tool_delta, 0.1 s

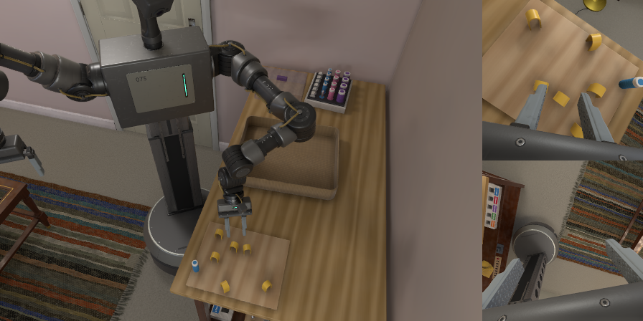R -590 723 575, 0 100 0, -96 0 -29, 110. L -11 1063 602, 6 87 -49, -99 1 -12, 43. Base. Camera 1194, 0 75 66, 100 -1 0

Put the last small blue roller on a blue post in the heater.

R500500500 L521555511491501513500 B500500500
